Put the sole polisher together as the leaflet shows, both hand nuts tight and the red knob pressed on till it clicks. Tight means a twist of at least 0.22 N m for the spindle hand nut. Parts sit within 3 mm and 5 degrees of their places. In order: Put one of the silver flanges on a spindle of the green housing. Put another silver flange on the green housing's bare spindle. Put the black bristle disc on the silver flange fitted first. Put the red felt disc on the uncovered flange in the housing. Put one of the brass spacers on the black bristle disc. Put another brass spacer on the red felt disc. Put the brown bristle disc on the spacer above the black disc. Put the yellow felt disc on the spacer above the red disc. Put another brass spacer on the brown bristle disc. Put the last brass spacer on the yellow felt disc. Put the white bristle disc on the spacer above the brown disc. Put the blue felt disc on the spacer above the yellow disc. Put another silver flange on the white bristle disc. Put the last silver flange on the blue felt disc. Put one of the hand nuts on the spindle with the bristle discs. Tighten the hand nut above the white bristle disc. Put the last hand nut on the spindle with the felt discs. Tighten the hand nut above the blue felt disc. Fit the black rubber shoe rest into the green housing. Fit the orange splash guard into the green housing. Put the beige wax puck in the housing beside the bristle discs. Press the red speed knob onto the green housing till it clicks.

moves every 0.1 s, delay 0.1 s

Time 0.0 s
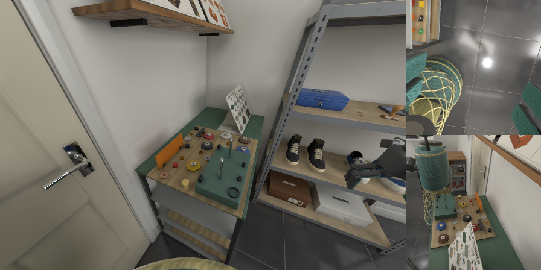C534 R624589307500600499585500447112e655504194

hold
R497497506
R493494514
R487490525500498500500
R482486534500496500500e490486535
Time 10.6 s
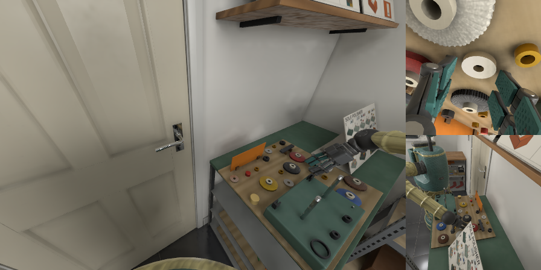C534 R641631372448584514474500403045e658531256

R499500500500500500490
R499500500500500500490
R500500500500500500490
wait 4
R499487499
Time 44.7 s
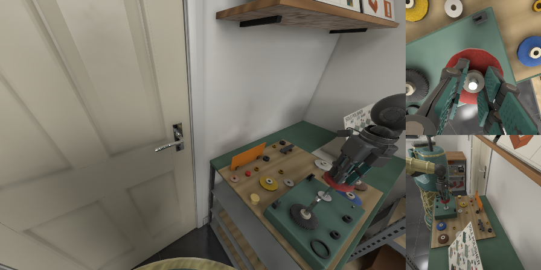C534 R617593325500600500599500487024e659509215

R500531500e506510508
R500533500e507512509
R500532500e505511509
R500526500
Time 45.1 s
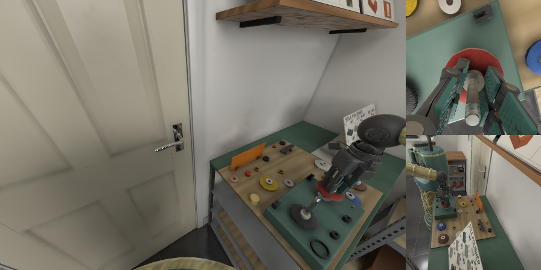C534 R617607325500600500599500487023e661514218

R500516500
R500507500
R500502500
hold
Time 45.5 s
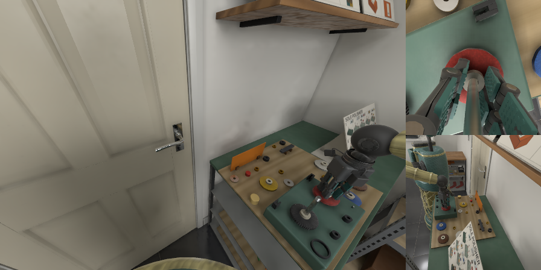C534 R617613325500600500599500487023e662516221

hold
R500501500500500500519
hold
hold
hold
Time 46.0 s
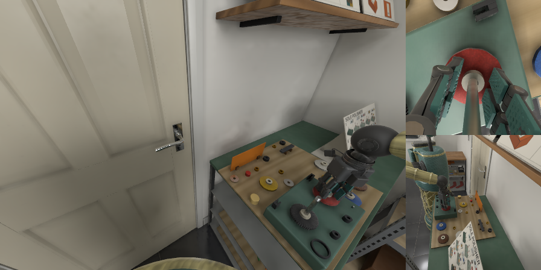C534 R617613325500600500599500487043e662516221

R499492500
R499480500
R499465501e496491491
R498453502e494488490
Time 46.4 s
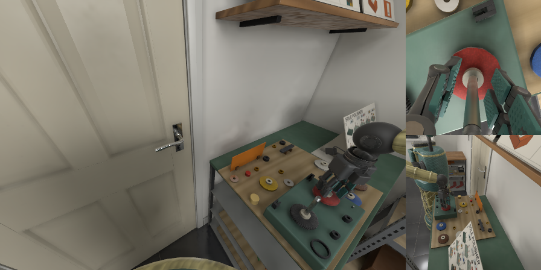C534 R617609325500600501599500487043e661514219

R497449507e490483495
R494450514e487481505
R490462525499500500496e486483519
R486482536e485488534
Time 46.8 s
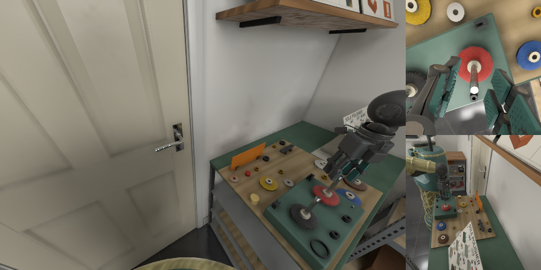C534 R616588328500600501599500487043e657508218

R484503542e486494544
R483521543e488501548
R484532540e490507546
R486539536e492511544
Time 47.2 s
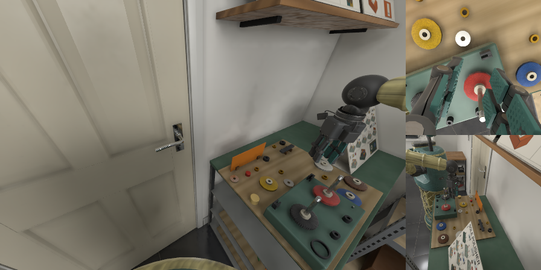C534 R609587345500600499599500487039e651505235

R487543532e493514541
R488546529e494517538
R490549526e495520536
R492550522e496521532
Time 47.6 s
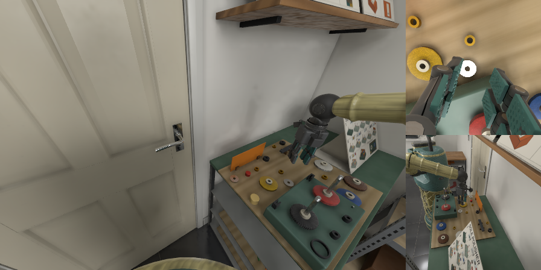C534 R603605360500600499599500487039e647510255

R493546516e497520527
R496536510e499516518
R498523504
R499510501
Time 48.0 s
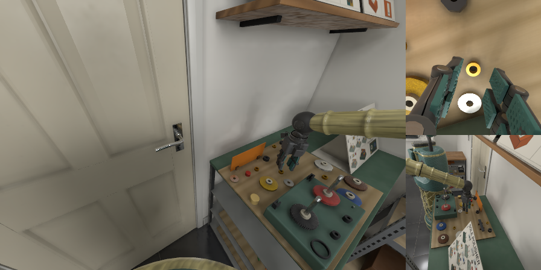C534 R601624367500600499599500487039e645519267

R500502500
hold
hold
R500507500
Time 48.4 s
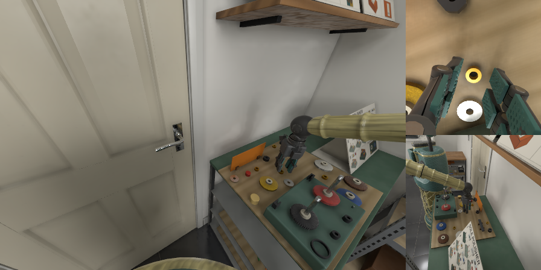C534 R600627368500600500599500487039e645520268

R500513500
R500514500
R500511500
R499506499
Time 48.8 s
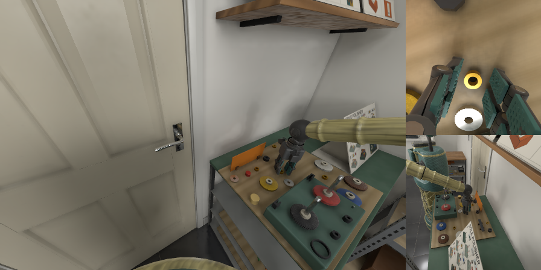C534 R601632368500600500599500487039e645521269

R499503500
hold
hold
R500500500500500500462
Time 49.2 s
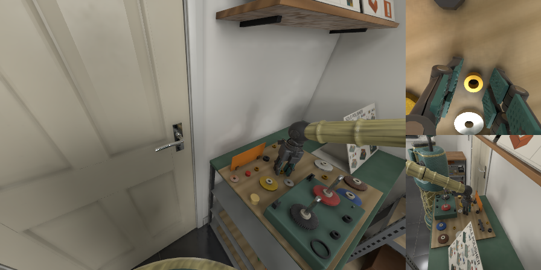C534 R600633368500600500599500487039e645522270

hold
hold
hold
hold
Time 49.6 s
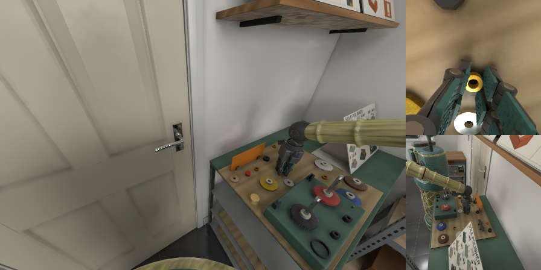C534 R601633368500600500599500487018e645522270

hold
R499490497e503497494
R498479493e503491488
R495469482e503483479
R492465472500500500500e504478471
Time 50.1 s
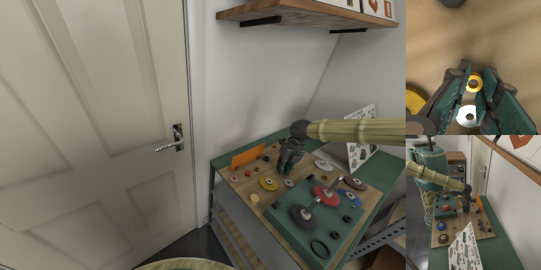C534 R600629366500600500599500487018e646520267

R490463466e504477466
R490464464e504478465
R490465462e504480464
R489465461e503481463
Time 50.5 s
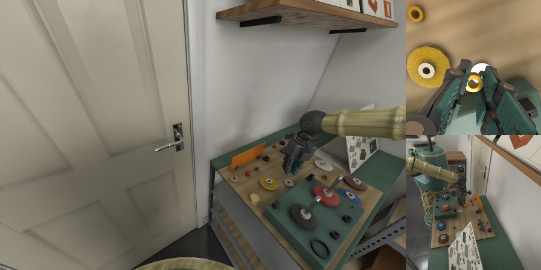C534 R596613352500600501599500487018e648510253

R489466460e502483463
R489468460e502485463
R489469460e502487462
R489470459e502488461
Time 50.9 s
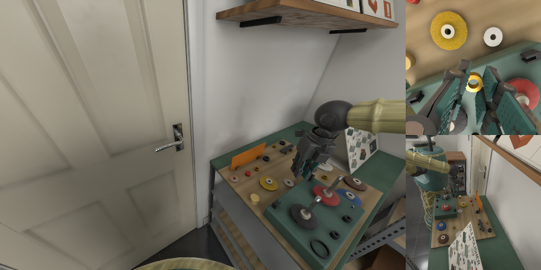C534 R592599335500600501599500487018e649502236

R488472458e501490461
R488475459e501493462
R490485466e502497470
R493494475e502499481
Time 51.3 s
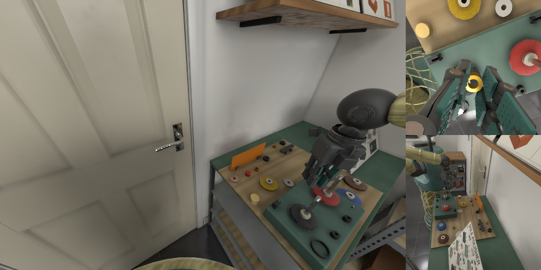C534 R587586317500600501599500487018e650498218

R496499487
R498500496
hold
hold
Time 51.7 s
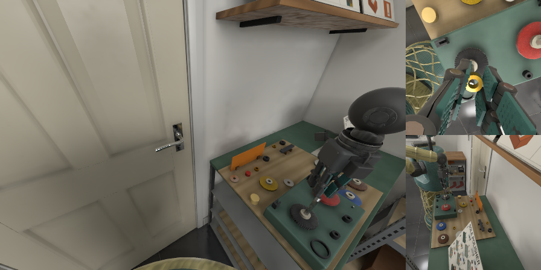C534 R585585310500600500599500487018e650498213

R500501496
R499502491
R499504491
R499506493
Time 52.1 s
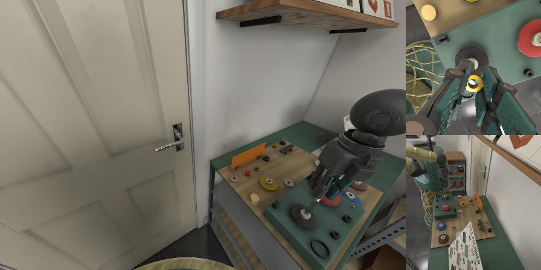C534 R585586308500600500599500487018e651498211

R499507496
R499507499500501500500
R500508500500507500500
R500508500500514500500e498497502
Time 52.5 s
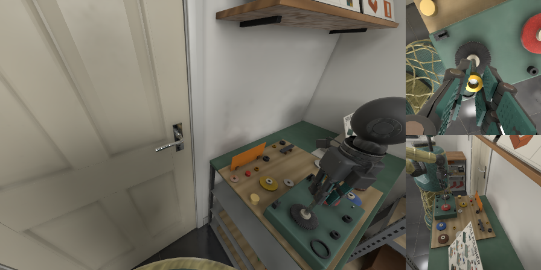C534 R585589306500600500599500487018e651498211

R499509500500518500500e496495502
R499510500500520500500e494493503
R499509500500520500500
R500510500500518500500
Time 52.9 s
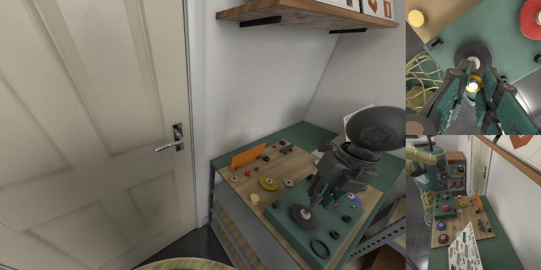C534 R585593306500600500592500462018e649496212

R500517500500511500500
R500525501e502504511
R500531501e505508515
R500531500e505508515
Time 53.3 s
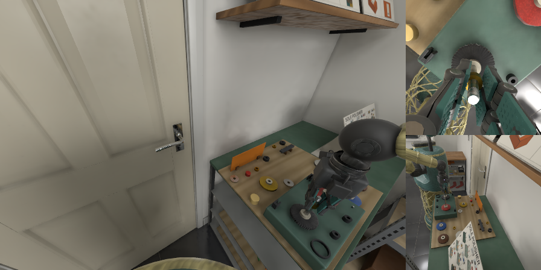C534 R585600306500600500584500446018e648495215

R499523500
R499513500
hold
hold
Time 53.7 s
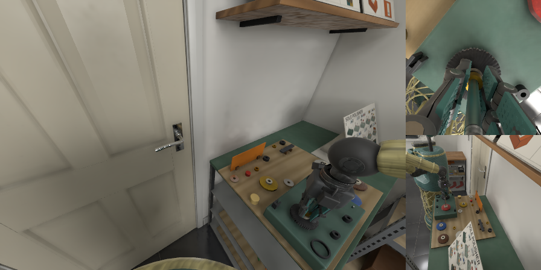C534 R585611306500600500584500446018e649497221

R500502500
hold
R500502500500500500519
hold
hold
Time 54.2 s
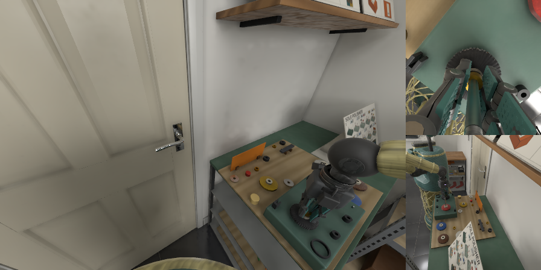C534 R585611306500600500584500446019e649497221

hold
R499497500
R499487500
R500474500
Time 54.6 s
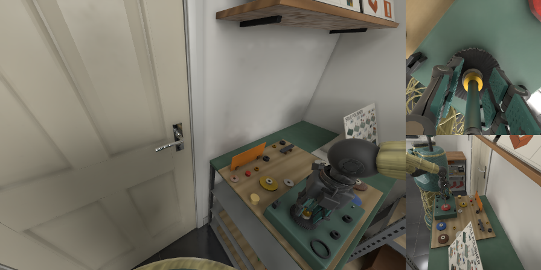C534 R585611306500600500584500446037e649497221

R500460500e498493479
R501451501e498494477
R509452508e498495481
R519458516e499498488
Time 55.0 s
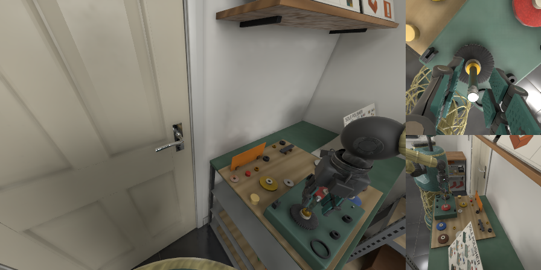C534 R585595306500600501584500446037e647494212

R529469524e502502498
R537481530e505505506
R541493533e506508513
R542500534e507510517
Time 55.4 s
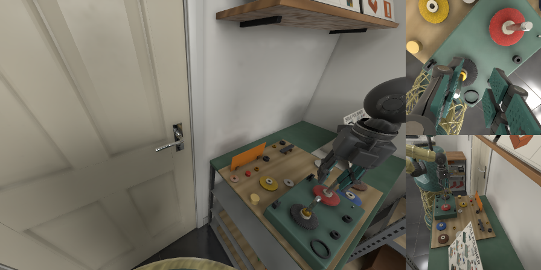C534 R597581316499600500584501446037e648495210

R541507534e507511519
R540512533e506511521
R539516532e507513522
R539520532e507514523
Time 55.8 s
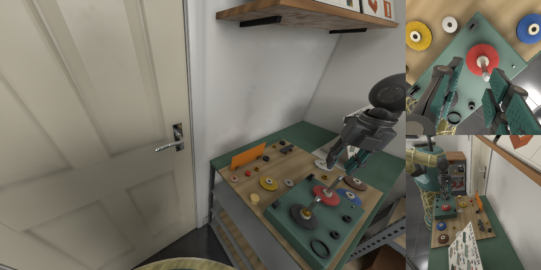C534 R615583331499600500584501446037e651500219

R538525531e507515524
R536528529e507517524
R534531528e507518524
R532534526e506520524
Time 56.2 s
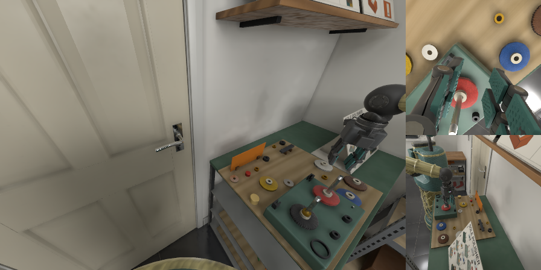C534 R631593344499600499584500446037e654507229

R529538524e506521524
R526542521e506522523
R521546518e506523522
R517547514e506523520
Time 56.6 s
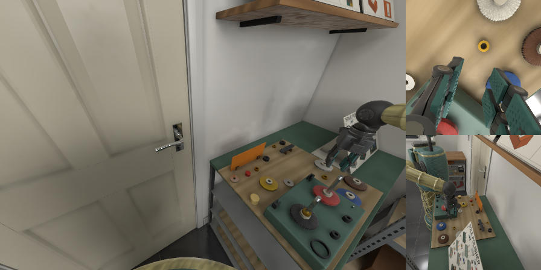C534 R644609355499600499584500446037e657516240

R511539510e505518515
R506529505e503513510
R502515502e502507504
hold
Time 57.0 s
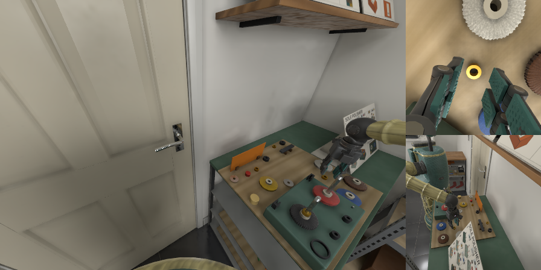C534 R650626359499600500584500446037e659525247

hold
hold
R499507500
R499513500
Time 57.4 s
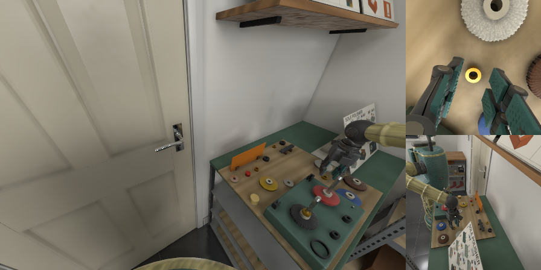C534 R650627359500600500584500446037e659525248

R499513500
R500510501
R500507500
hold
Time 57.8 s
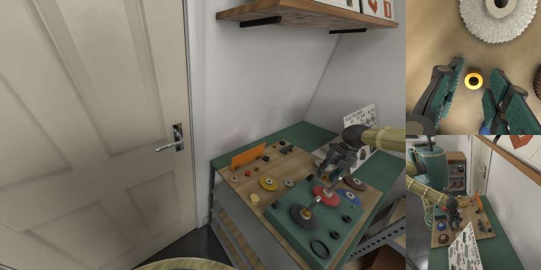C534 R650632360500600500584500446037e659527249

R499501500
R499500500500500500463
hold
hold
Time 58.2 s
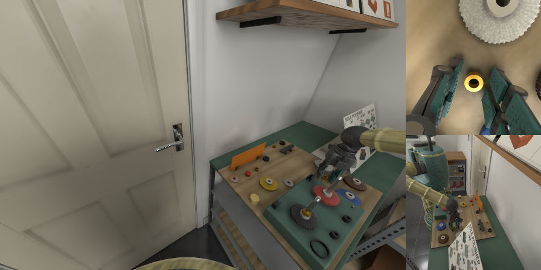C534 R650633359500600500584500446034e660527250

hold
hold
hold
R499488499
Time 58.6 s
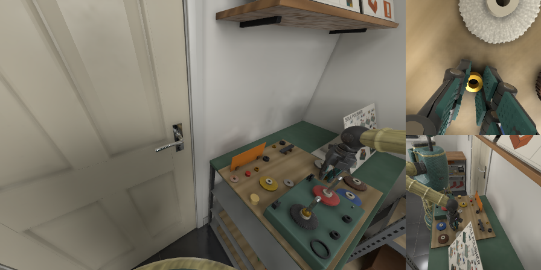C534 R650633359500600500584500446018e660527250

R497474497e498490491
R491462492e498484484
R486456487e496479480
R481455482e495476477
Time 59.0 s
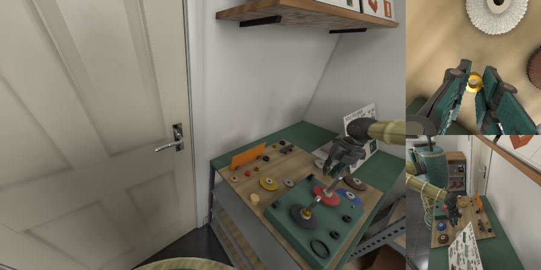C534 R647621357500600501584500447018e659523245

R478457478e495477475
R476460476e495479474
R475462475e495480474
R473463474e495481474
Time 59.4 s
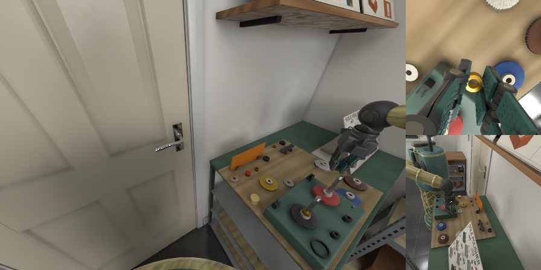C534 R638603347500600501584500446018e657512234

R471464472e494482474
R471468471e494484474
R471473471e494486475
R475483476e495490480
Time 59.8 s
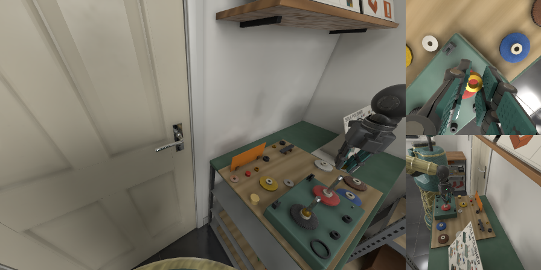C534 R626588335500600501584500446018e654505222

R481493482e498495487
R490499491
hold
hold
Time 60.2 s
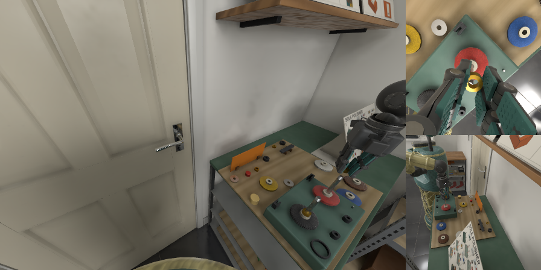C534 R619585328500600500584500446018e653502216

hold
R497501496
R495503493
R494505493
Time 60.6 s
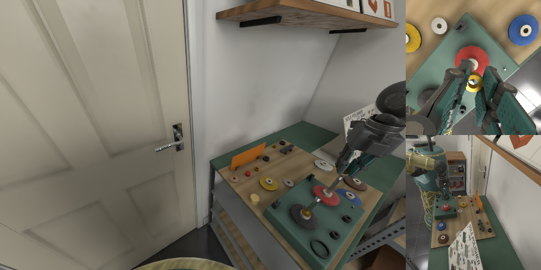C534 R618585327500600500584500446018e653502215

R495507495
R497507497
R498508499500499500500
R499508500500493500500
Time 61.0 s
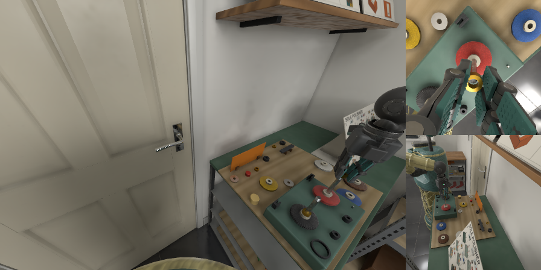C534 R617588325500600500585500447018e653502214

R500509500500486500500e507510502
R500509500500482499500e509513502
R500509500500480499500
R500510500500480500500
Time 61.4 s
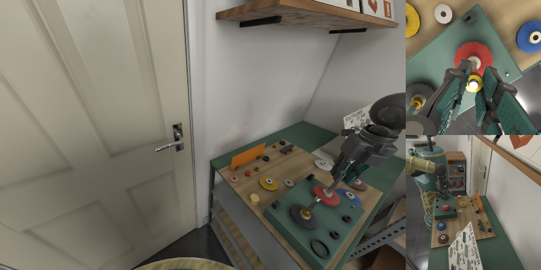C534 R617592325500600500594500467018e656505215

R500511500500482500500
R499518500500489500500
R499525501e506510506
R499530501e507512508
